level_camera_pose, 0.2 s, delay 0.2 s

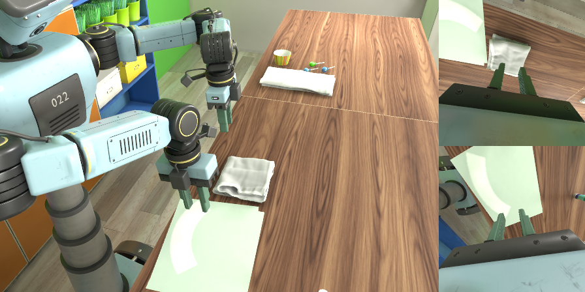R -59 560 547, 14 99 -4, 92 -14 -36, 30. L 7 529 809, 9 100 -1, 27 -1 96, 30. Camera 718, -1 60 80, 100 2 0
R485640387514599496592486464030 L502632452509600499527499596030

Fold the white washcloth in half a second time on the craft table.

L500630454509600498527499596030
